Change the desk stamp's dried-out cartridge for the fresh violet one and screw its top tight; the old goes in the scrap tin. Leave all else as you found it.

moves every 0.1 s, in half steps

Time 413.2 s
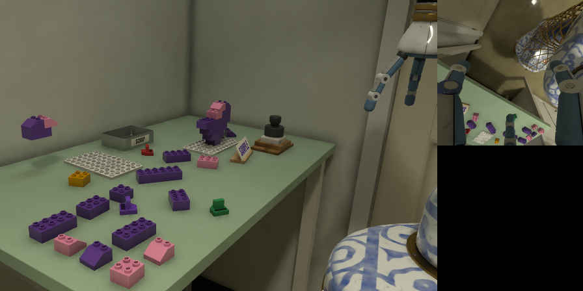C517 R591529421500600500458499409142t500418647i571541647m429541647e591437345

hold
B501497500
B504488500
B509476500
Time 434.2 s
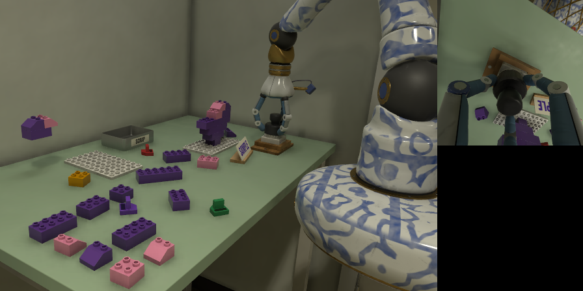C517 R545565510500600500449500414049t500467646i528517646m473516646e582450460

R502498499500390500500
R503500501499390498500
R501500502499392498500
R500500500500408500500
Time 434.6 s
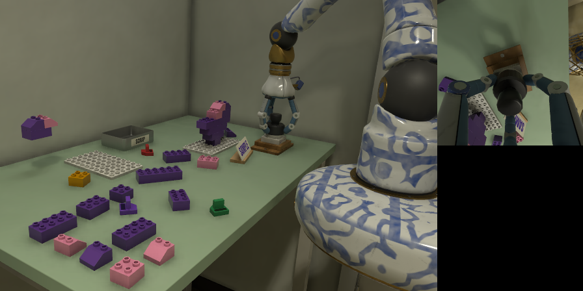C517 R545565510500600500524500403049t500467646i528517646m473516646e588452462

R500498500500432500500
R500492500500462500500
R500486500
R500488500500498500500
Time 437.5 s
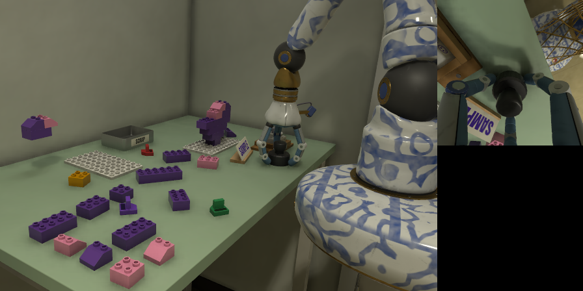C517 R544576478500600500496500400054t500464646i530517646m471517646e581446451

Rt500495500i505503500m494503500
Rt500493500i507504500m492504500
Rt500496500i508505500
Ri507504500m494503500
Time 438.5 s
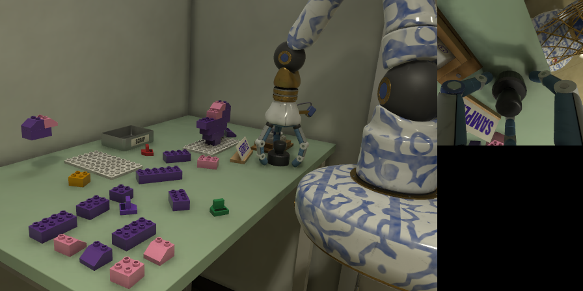C517 R544576478500600500496500400070t500458646i539522647m463521647e581446451

R500492500
R500478500i498499500
R501458502
R501430502500502500500i498499499
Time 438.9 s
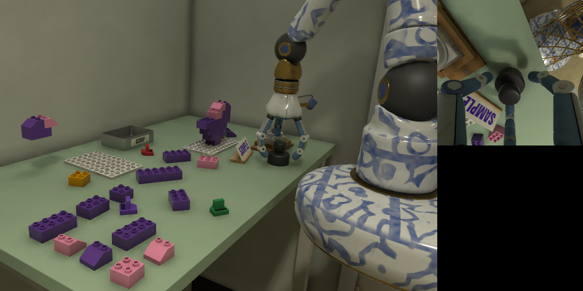C517 R544570478500600500496500400069t500458646i537522647m463521647e582444447

R502414511499506498500
R503428539499518498500
R503456573498532501500
R506488605498546501500
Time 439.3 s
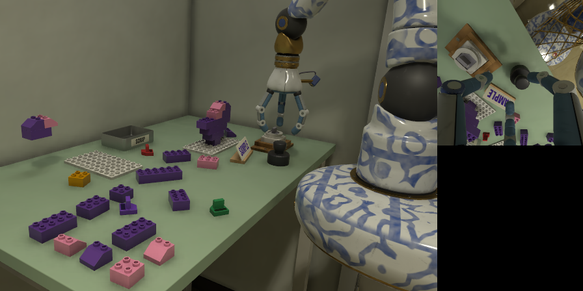C517 R544557488500600500479500402068t500458646i536521646m463521647e584441440

R510508621500554500500
R508512615502550499500
R508506594502542499500
R504500555503526501500
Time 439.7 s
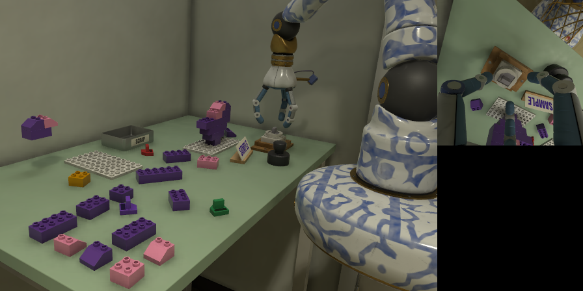C517 R546559510500600499448499414068t500458646i536521646m463521647e585448456

R502500525503512501500
R500500507
hold
hold
hold
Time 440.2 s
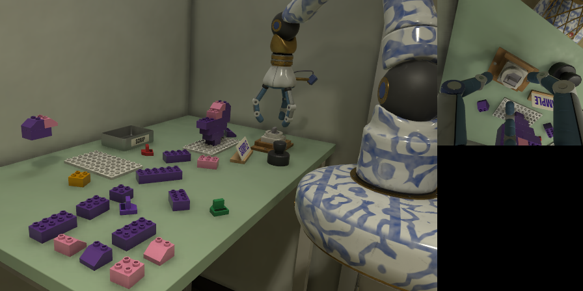C517 R546559512500600500446500416068t500458646i536521646m463521647e585449457

R499504498t500502500i498498500m503499500
R499508498t500508500i493496500m508496500
R499510498t500511500i490494500m511494500
R500510500t500511500i490494500m511494500
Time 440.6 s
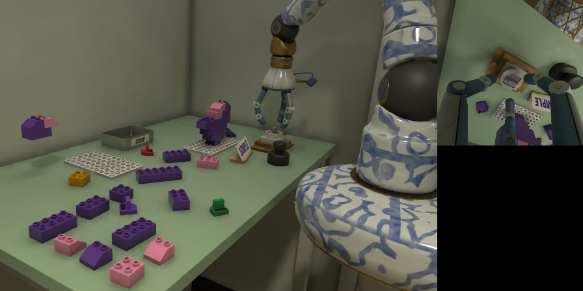C517 R546561511500600500446500416050t500467646i529517647m471516647e584449458

R500510500t500511500i490494500m511494500e505506511
R500510500t500511500i491495500m506497500
R501510502t500509497i488493495m513493495
R500510500t500500501i499499500m502499500
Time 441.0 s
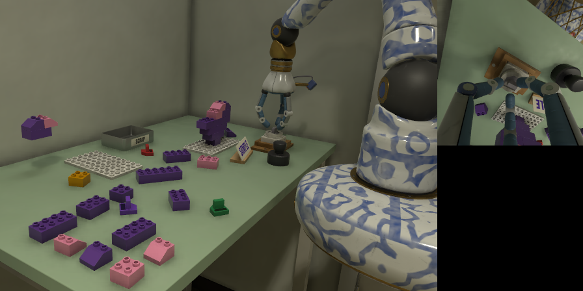C517 R546563511500600500446500416023t500479645i517510644m483510645e585450460

R500508500t500502500i496498499m504498499
R500506500t500515493i482490490m517490490
R500506500t500501500i501501501m499500501
R500506500t500504499i495497498m506497498
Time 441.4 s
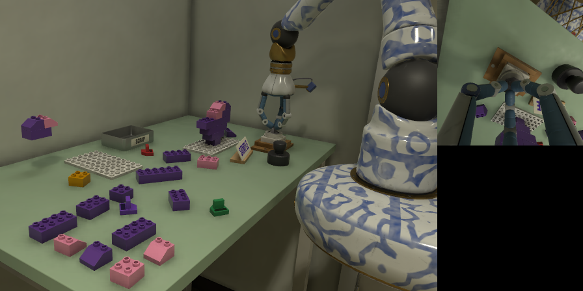C517 R546564511500600500446500416011t500484644i511506643m489506643e585451461

Rt500492504i510506506m490506506
R500502500i507504504
Rm492505503
Ri502501501m497502501
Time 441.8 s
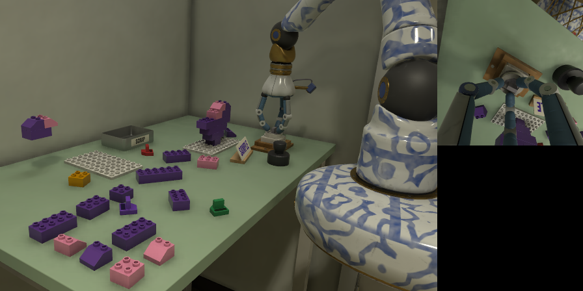C517 R546565511500600500446500416026t500479646i518510647m481511647e585451461

R500500500
Rm501499500
Rt500502500i497498499m503498499
Rt500504500i495497499m505497499
Ri495497500m505497500
Rt500504500i496498500m504498500
